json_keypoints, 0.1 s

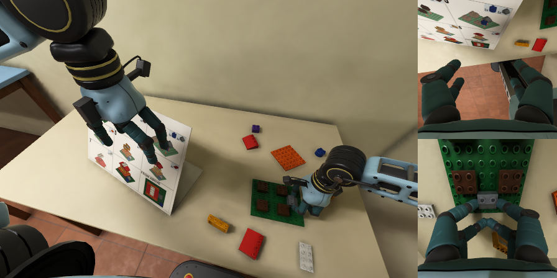R 396 -211 30, 2 1 -100, 100 3 2, 25, tips 19 -20 130, 19 21 131, -19 5 126, -19 -5 126. L 302 210 311, 0 0 -100, -17 -99 0, 89, tips 19 53 131, 19 -52 131, -19 -52 131, -19 52 131. Base. Head 14 49. Camera 128 19 563, 64 16 -75, 24 -97 0
{"right": {"points": [393.4, -212.5, 149.9, 373.9, -211.6, 29.4, 418.5, -210.5, 30.5], "thumb": [18.7, -19.7, 130.3], "index": [18.6, 21.1, 131.0], "middle": [-18.6, 4.6, 125.9], "ring": [-18.6, -5.4, 126.2]}, "left": {"points": [301.2, 210.0, 431.1, 292.5, 156.0, 311.2, 310.5, 263.4, 311.0], "thumb": [18.6, 52.8, 131.1], "index": [18.6, -52.4, 131.2], "middle": [-18.6, -52.4, 131.2], "ring": [-18.6, 52.4, 131.2]}, "base": [0.0, 0.0, 0.000], "head": [0.243, 0.847]}

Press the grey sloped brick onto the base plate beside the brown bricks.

{"right": {"points": [393.4, -212.5, 144.9, 381.2, -211.6, 24.6, 410.8, -210.8, 25.3], "thumb": [18.7, 6.4, 118.3], "index": [18.6, -20.8, 106.0], "middle": [-18.6, -17.8, 110.1], "ring": [-18.6, 18.0, 110.4]}, "left": {"points": [301.6, 209.9, 431.0, 292.8, 155.8, 311.1, 310.9, 263.3, 310.9], "thumb": [18.6, 52.5, 131.1], "index": [18.6, -52.9, 131.3], "middle": [-18.6, -52.9, 131.3], "ring": [-18.6, 52.9, 131.3]}, "base": [-0.2, 0.0, 0.000]}
